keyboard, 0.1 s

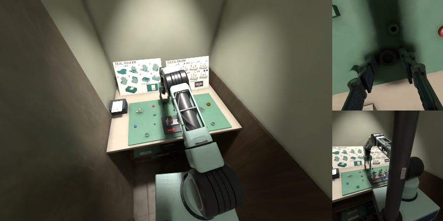R -10 680 703, 0 100 0, -98 0 -19, 46. Base. Camera 713, 0 75 66, 100 0 0

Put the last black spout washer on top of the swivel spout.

> x24
